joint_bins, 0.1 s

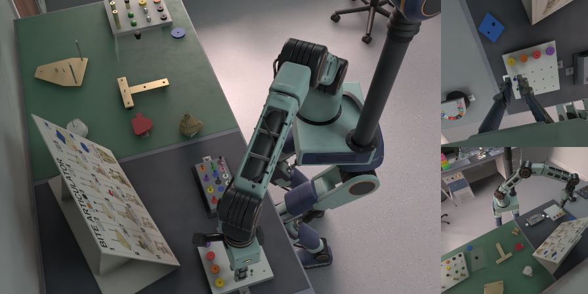R joints -61 40 5 66 -3 74 49, 293 542 78, 0 0 -100, 30 -95 0, 17. Torso joints 238. Base. Camera 325 976 1138, 0 -60 -80, -100 1 -1

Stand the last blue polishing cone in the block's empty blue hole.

128 128 128 131 128 125 128 31 128 128 128 128
